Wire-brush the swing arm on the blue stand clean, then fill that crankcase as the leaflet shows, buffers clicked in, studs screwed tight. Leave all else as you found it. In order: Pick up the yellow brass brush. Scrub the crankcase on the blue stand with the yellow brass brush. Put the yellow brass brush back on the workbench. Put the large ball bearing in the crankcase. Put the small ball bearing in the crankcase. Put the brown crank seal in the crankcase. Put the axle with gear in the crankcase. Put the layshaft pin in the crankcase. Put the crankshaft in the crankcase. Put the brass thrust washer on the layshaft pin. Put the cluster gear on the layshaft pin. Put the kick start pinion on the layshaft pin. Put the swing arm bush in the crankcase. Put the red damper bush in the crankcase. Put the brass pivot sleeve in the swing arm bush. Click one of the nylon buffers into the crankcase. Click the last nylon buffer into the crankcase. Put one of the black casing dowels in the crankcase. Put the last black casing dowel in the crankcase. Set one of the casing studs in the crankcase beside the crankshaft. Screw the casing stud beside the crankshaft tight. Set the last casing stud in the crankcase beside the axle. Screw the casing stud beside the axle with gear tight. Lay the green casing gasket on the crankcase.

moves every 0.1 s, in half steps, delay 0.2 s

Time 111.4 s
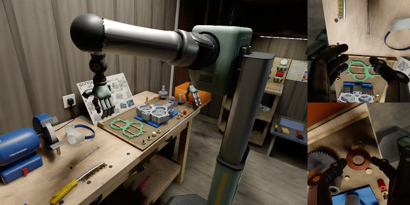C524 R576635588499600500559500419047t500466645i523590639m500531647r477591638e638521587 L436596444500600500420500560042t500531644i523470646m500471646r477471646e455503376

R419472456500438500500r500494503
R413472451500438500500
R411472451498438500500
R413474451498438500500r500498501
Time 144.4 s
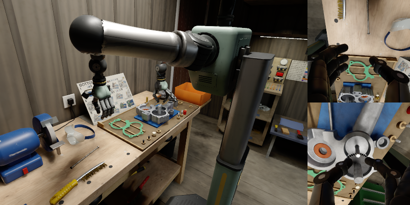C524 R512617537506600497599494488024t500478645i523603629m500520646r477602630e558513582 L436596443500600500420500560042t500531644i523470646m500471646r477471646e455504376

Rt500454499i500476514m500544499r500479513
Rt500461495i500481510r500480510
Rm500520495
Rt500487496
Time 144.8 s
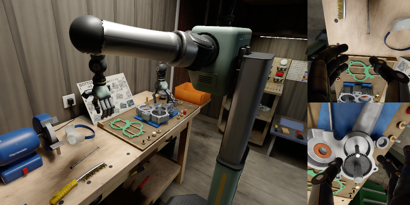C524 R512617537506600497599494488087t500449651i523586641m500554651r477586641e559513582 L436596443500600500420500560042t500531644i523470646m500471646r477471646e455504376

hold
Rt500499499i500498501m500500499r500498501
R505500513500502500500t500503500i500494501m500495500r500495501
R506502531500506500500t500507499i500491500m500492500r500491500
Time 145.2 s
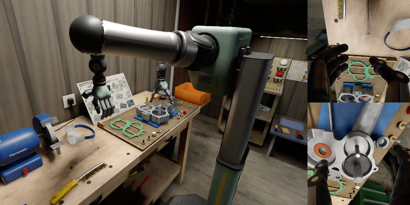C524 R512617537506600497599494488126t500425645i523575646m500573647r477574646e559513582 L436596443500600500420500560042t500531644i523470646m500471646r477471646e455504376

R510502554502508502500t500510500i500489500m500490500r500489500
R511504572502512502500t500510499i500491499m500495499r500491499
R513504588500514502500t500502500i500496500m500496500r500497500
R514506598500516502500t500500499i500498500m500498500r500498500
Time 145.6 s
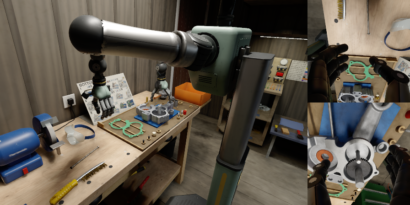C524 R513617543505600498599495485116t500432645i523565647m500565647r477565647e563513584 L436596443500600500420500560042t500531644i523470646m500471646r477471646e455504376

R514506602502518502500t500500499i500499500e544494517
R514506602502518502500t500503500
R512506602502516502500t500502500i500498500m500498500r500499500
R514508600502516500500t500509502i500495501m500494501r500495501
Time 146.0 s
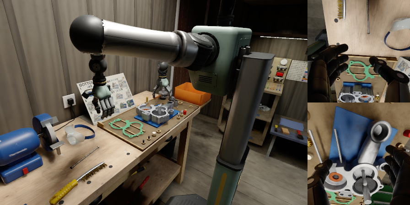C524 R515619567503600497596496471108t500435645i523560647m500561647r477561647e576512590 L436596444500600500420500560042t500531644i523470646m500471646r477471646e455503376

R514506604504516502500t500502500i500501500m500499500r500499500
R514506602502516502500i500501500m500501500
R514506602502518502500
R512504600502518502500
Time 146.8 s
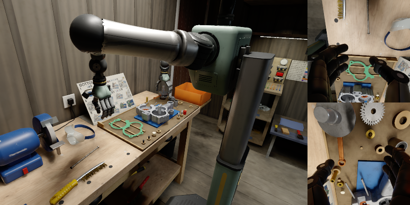C524 R520622609501600499586498450103t500439645i523559647m500560647r477559647e583515592 L436596444500600500420500560042t500531644i523470646m500471646r477471646e455503376

R507502559502510500500
R507500539502506500500
R504498519
R503498504502502500500
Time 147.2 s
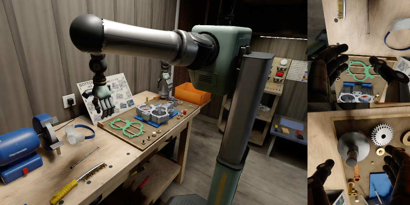C524 R522623627500600499581499441103t500439645i523559647m500560647r477559647e579518591 L436596444500600500420500560042t500531644i523470646m500471646r477471646e455503376

hold
hold
hold
hold
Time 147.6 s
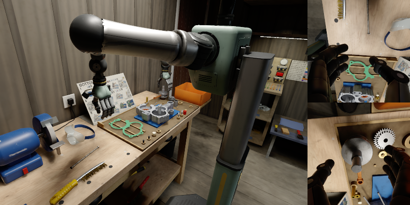C524 R522623629500600500580500440103t500439645i523559647m500560647r477559647e578518591 L436596444500600500420500560042t500531644i523470646m500471646r477471646e455503376

hold
R500498498
hold
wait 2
R502512498
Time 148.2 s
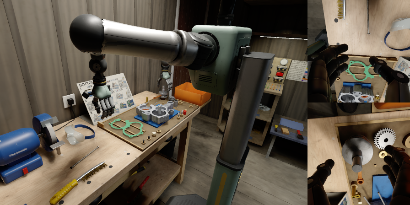C524 R522623629500600500580500440103t500439645i523559647m500560647r477559647e577518590 L436596444500600500420500560042t500531644i523470646m500471646r477471646e455503376

R502526498
R502536498
R500540500
R502536500
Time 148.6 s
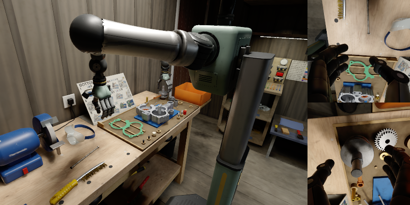C524 R522627629500600500580500440103t500439645i523559647m500560647r477559647e577520590 L436596444500600500420500560042t500531644i523470646m500471646r477471646e455503376

R502530498
R502526496
R502520498
R502510498
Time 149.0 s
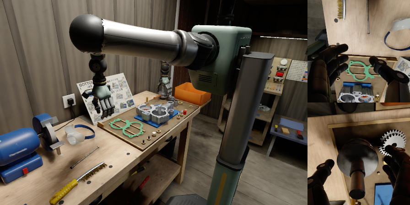C524 R522635629500600499580499440103t500439645i523559647m500560647r477559647e574526589 L436596444500600500420500560042t500531644i523470646m500471646r477471646e455503376

R502502498
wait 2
Rt500502500i500499500m500499500r500499500
Rt500505500i500496500m500495500r500496500
hold
Ri500495500m500495500r500496500
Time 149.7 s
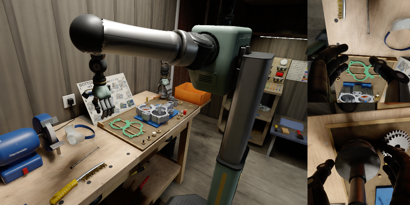C524 R521638629500600500580500440102t500439645i523559647m500559647r477559647e573528588 L436596444500600500420500560042t500531644i523470646m500471646r477471646e455503376

Rt500502500i500495500m500495500r500496500
Rt500502500i500495500m500495500r500496500
Rt500502500i500495500m500495500r500495500
Rt500503500i500495500m500495500r500495500
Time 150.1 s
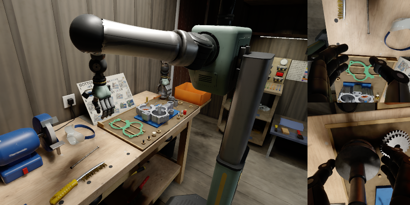C524 R521638629500600500580500440092t500443645i523553647m500553647r477554647e573528588 L436596444500600500420500560042t500531644i523470646m500471646r477471646e455503376

Rt500504500i500495500m500495500r500495500
Rt500504500i500495500m500495500r500495500
Rt500504500i500495500m500495500r500495500
Rt500504500i500495500m500495500r500495500
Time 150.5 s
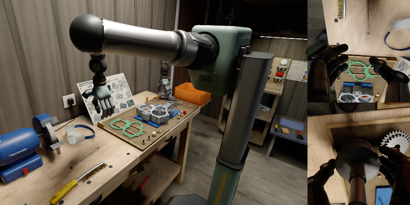C524 R521638629500600500580500440083t500446645i523547647m500547647r477548647e573528588 L436596444500600500420500560042t500531644i523470646m500471646r477471646e455503376

Rt500500499i500495500m500501500r500495500
Rt500499500i500495500m500501500r500495500
Ri500495500r500495500
Ri500495500r500495500
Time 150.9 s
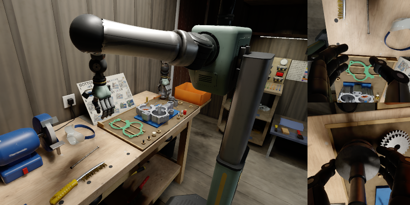C524 R521638629500600500580500440082t500447645i523542647m500547647r477543647e573528588 L436596444500600500420500560042t500531644i523470646m500471646r477471646e455503376

Ri500495500r500495500
Rt500504500i500499500r500500499
Rt500517500i500494499m500493500r500494499
Rt500531497i500488498m500486499r500488498
R502496498t500539493i500481496m500481498r500481497
R504486497r500480497
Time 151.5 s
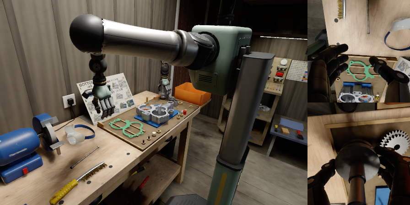C524 R522638629500600500580500440081t500448645i523539647m500546647r477540646e573528588 L436596444500600500420500560042t500531644i523470646m500471646r477471646e455503376

R504474497t500537492i500479496m500480498r500479496
R502462496
R502450496t500538492i500482497r500481497
R498442486
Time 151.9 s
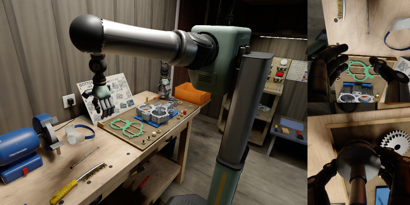C524 R521637629500600499580500440076t500451645i523537646m500545646r477539646e574527588 L436596444500600500420500560042t500531644i523470646m500471646r477471646e455503376

R495442475500504500500e504464502
R488444464500524500500
R483462456500546500500
R473474436500564502500
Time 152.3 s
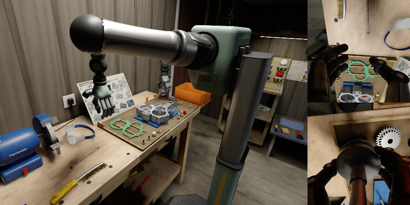C524 R521628627500600500578500437076t500452645i523537646m500545646r477539647e578519590 L436596444500600500420500560042t500531644i523470646m500471646r477471646e455504375

R470480418500572500500
R465478407500576500500
R465476409500576502500
R467476409500578502500
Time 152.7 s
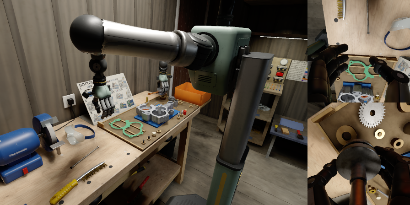C524 R516625615500600500546500411076t500452645i523537646m500545646r477539647e579520591 L436596444500600500420500560042t500531644i523470646m500471646r477471646e455504376

R465476409500580502500
R466478411500578500500e467506488
R466478411500578500500e460500485 Le497500510
R466476411500578502500e456496485 Le497502508
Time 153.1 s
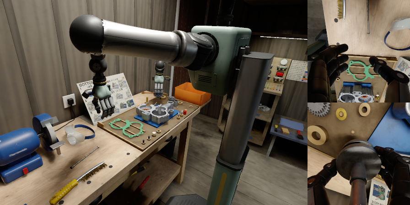C524 R508623596500600501489501401076t500452645i523537646m500545646r477539647e577524590 L436596444500600500420500560042t500531644i523470646m500471646r477471646e455504375

R468478412500576502500e452486482 Le497502506
R468478412500576502500e446472479
R468476412500576502500e443480473 Le497504510
R468476416500576502500e445482473
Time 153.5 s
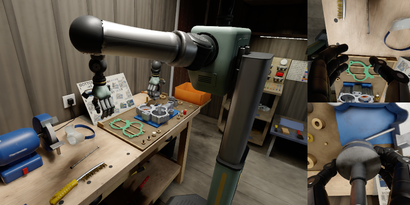C524 R500621577500600501436500423076t500452645i523537646m500545646r477539647e569523587 L436596444500600500420500560042t500531644i523470646m500471646r477471646e455504375

R468478414500578502500e440482465 Le497494512
R470480416500576500500e438468462
R468478416500576502500e440472461
R476480433502570502500e454482466
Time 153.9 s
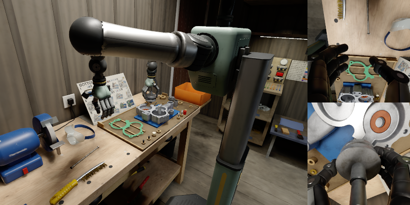C524 R491618556500600500403500477076t500452645i523537646m500545646r477539647e554517579 L436596444500600500420500560042t500531644i523470646m500471646r477471646e455504376

R486482452502558500500e465488474
R492492467500538500500e474496479
R493502473500518502500e476512479 Le497502508
R496512483e482518484 Le497500508
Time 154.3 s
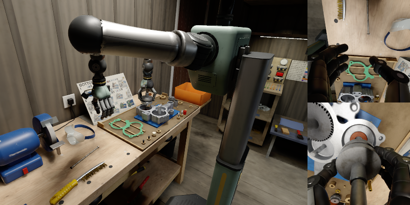C524 R486617543500600501402500521076t500452645i523537646m500545646r477539647e547515574 L435596443500600500420500560042t500531644i523470646m500471646r477471646e455504376

R501516492e486516486 Le499500508
R504508498e491508491 Le499498506
R504492498e496496498
Re495490495
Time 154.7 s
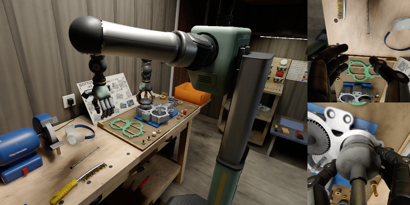C524 R484622539500600501404500529076t500452645i523537646m500545646r477539647e544519571 L436596444500600500420500560042t500531644i523470646m500471646r477471646e455504376

hold
hold
R504492497504500497500
R505494495507500495500
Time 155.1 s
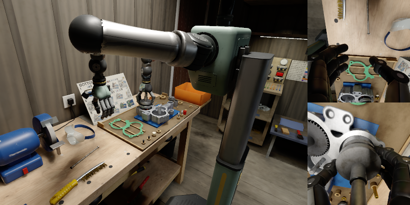C524 R485622539499600500404499529076t500452645i523537646m500545646r477539647e544519571 L436596443500600500420500560042t500531644i523470646m500471646r477471646e455503376

R505496495506500497500
R504496497506500499500
R504496498
R504496498
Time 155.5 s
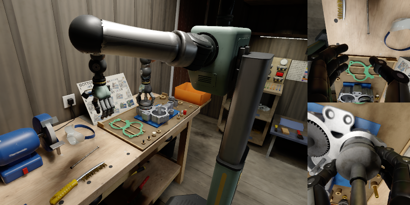C524 R485624539502600504404501529076t500452645i523537646m500545646r477539647e541519568 L435596443500600500420500560042t500531644i523470646m500471646r477471646e455503376

R504496500
R504498498
R502498500
R502498500
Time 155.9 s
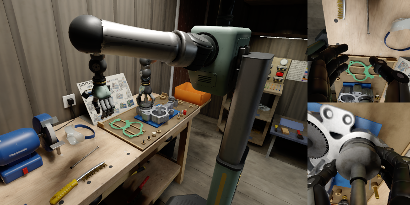C524 R485626538502600505404501529076t500452645i523537646m500545646r477539647e541520568 L436596444500600500420500560042t500531644i523470646m500471646r477471646e455503376

hold
R504490498
hold
hold
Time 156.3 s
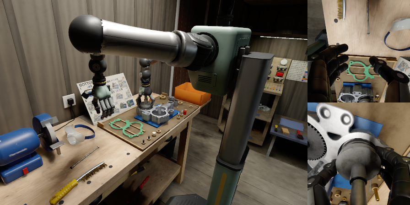C524 R485628539502600505404501529076t500452645i523537646m500545646r477539647e541522567 L436596443500600500420500560042t500531644i523470646m500471646r477471646e455503376

hold
hold
R506486499
hold
R506486501
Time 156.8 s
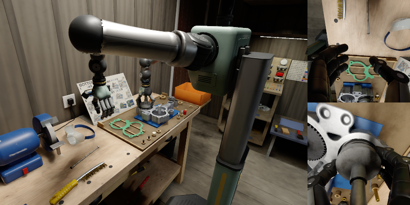C524 R485628539502600505404501529076t500452645i523537646m500545646r477539647e541522567 L435596444500600500420500560042t500531644i523470646m500471646r477471646e455503376

hold
hold
hold
R504496498t500520499i500491499m500490500r500490499
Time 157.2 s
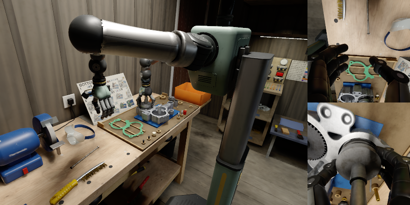C524 R485628539502600505404501529076t500452645i523537646m500545646r477539647e541522568 L435596444500600500420500560042t500531644i523470646m500471646r477471646e455503376

Rt500501500i500499500m500500501r500500501
Rt500499500i500501500m500501500r500501500
R504494500500500498500
Rt500500499i500499500m500500499r500499499
R506500501t500499500i500500499r500500499
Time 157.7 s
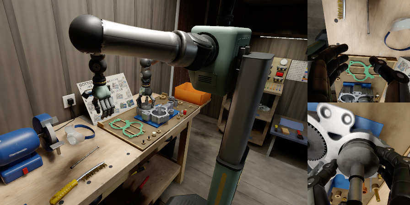C524 R485628538501600505404500529080t500450645i523539647m500547647r477542648e541522568 L436596443500600500420500560042t500531644i523470646m500471646r477471646e455503376

Rt500496500i500504500m500504500r500504500
Rt500492500i500513500m500508500r500512499
R504498500t500491500i500520500m500511500r500516499
Rt500494500i500515500m500507500r500511500
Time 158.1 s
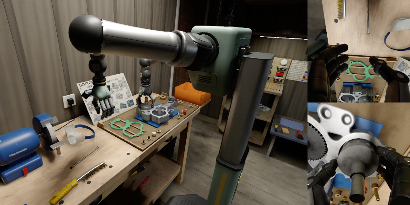C524 R485627539503600505404501529085t500447645i523542646m500550646r477544647e541522567 L436596443500600500420500560042t500531644i523470646m500471646r477471646e455503376

Rt500498500i500506500m500502500r500505500
Rt500501500m500499500
Rr500499500
Ri500499500m500499500
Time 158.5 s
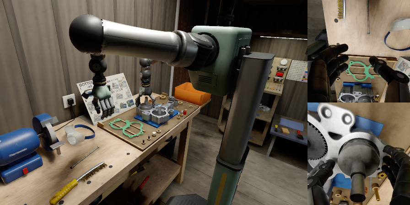C524 R485627539503600505404501529099t500441645i523557647m500557647r477557647e541522567 L436596443500600500420500560042t500531644i523470646m500471646r477471646e455503376

R504488500
R504472500
R504454500
R504440500e502458504
R502432500e500438500
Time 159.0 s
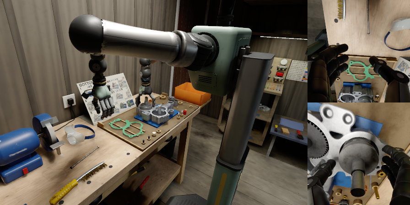C524 R485625539503600505404501529097t500442645i523556647m500557646r477556647e541520568 L436596443500600500420500560042t500531644i523470646m500471646r477471646e455503376

R502430500e500438496
R502438498e502448496
R504452500e501456494
R504470500e497468492
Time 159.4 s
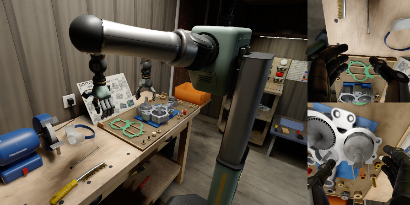C524 R485610539502600505404501529097t500442645i523556647m500557646r477556647e542506569 L436596443500600500420500560042t500531644i523470646m500471646r477471646e455504376

R504486500e497484494
Re498500498
hold
hold
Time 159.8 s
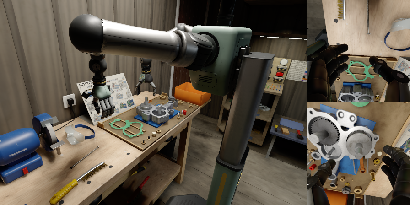C524 R485604538503600505404501529097t500442645i523556647m500557646r477556647e542502568 L436596443500600500420500560042t500531644i523470646m500471646r477471646e455503376

hold
hold
R502500502
hold
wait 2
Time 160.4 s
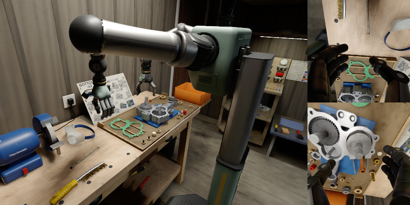C524 R485604539503600505404501529097t500442645i523556647m500557646r477556647e542502568 L436596443500600500420500560042t500531644i523470646m500471646r477471646e455504376

Ri500502500m500501500r500502500
Rt500495501i500513499m500505501r500509499
Rt500488502i500529494m500511501r500531493
Rt500484500i500540485m500515500r500535489
Rt500489500i500528488m500512499r500533486
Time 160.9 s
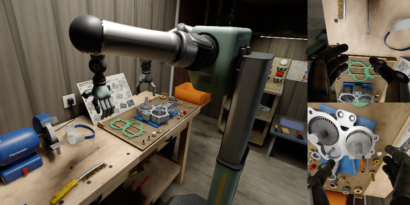C524 R485605539503600505404501529107t500438646i523569646m500562647r477567646e542502568 L436596443500600500420500560042t500531644i523470646m500471646r477471646e455504376

Rt500492499i500517490r500520488
Ri500509493r500511492
Rm500501500
Rr500502498
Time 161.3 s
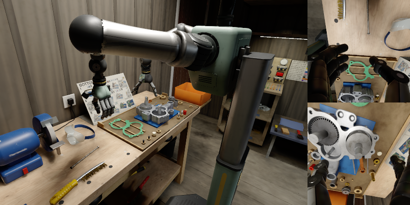C524 R485605539503600505404501529126t500426645i523598633m500573646r477600632e542502568 L436596443500600500420500560042t500531644i523470646m500471646r477471646e455504376

R509500507t500504500m500496500
R518506518498498500500t500508500m500492500
R528514534498496500500t500510500m500489500
R540520551498494502500t500511500m500489500e538504535
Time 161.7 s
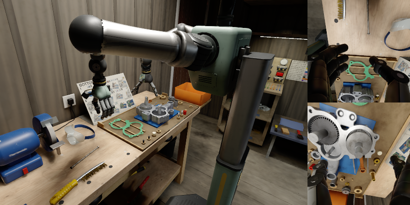C524 R486605540503600505404501528124t500428645i523600631m500570647r477601631e544502569 L436596443500600500420500560042t500531644i523470646m500471646r477471646e455503376

R549526562498490502500t500509500m500489500e548502540
R558530573498488502500t500508500m500489500
R559530578498488500500t500506499m500489500
R559530578498490500500t500506499m500489500
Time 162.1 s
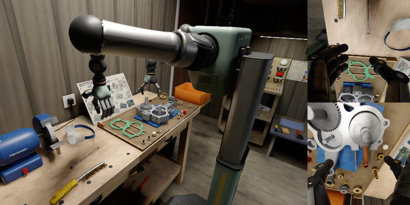C524 R494610552502600504403501522102t500438646i523600631m500558647r477600631e551503576 L436596443500600500420500560042t500531644i523470646m500471646r477471646e455504376

R559532578498490500500t500506499m500488500
R561534580500488502500t500508500m500488500e561508532
R561532580500488502500t500509500m500488500e559508527
R559530578498488502500t500509500m500488500e565528528
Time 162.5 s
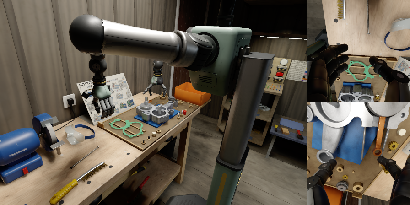C524 R508618571501600502401501513079t500446645i523600631m500543647r477600631e568506586 L436596443500600500420500560042t500531644i523470646m500471646r477471646e455504376

R561534580498488500500t500509500m500495500e565534526
R559532580498488500500t500509500m500495500e558536519
R559532580500488500500t500509500m500496500e554530517
R559532578500490502500t500509500
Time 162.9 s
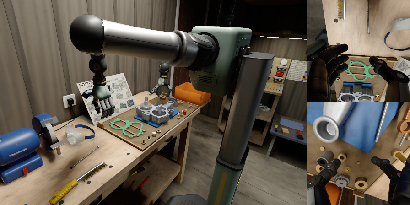C524 R519625586501600501400501505062t500454645i523600631m500534647r477600631e579511591 L436596443500600500420500560042t500531644i523470646m500471646r477471646e455504376

R552532571498490502500t500510500m500498500
R543532558498490500500t500504499m500493498r500502498e522526503
R531530542500494500500t500513497i500499500m500478493r500499500e514532502
R516530520t500502500i500502498m500501500r500502498
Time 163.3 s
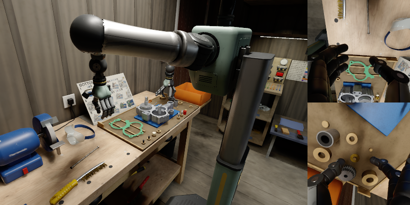C524 R531632603500600500400500497049t500464645i523600631m500530647r477600631e590516593 L436596444500600500420500560042t500531644i523470646m500471646r477471646e455503376

R505522505t500503500m500501501
R502508498t500499501i500503498m500512503r500506494
Rr500504496
Ri500504496m500505501r500504496
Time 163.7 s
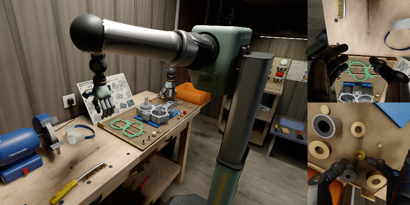C524 R534638607500600500400500495038t500469644i523599633m500524646r477599633e592521594 L436596444500600500420500560042t500531644i523470646m500471646r477471646e455503376

Ri500503497
Rr500504496
hold
R500500498
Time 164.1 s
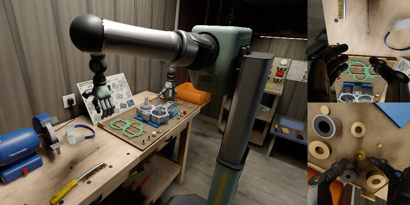C524 R534638607500600500400500495044t500468645i523603629m500530647r477599633e593521594 L436596444500600500420500560042t500531644i523470646m500471646r477471646e455503376

hold
R500498498r500504496
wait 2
R500510502
R497522506r500504496
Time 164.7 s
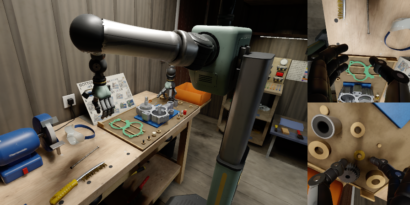C524 R533638607500600500400500495044t500468645i523603629m500530647r477598633e592521594 L436596444500600500420500560042t500531644i523470646m500471646r477471646e455503376

R500526504
R500526502
R502524500r500506494
R502520498
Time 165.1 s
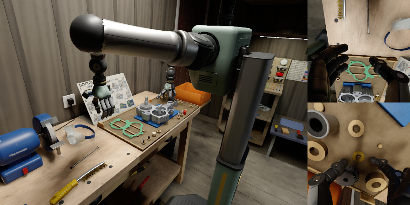C524 R533642608500600500400500495044t500468645i523603629m500530647r477598633e590524593 L436596444500600500420500560042t500531644i523470646m500471646r477471646e455503376

R502510498
Rr500504496
hold
hold
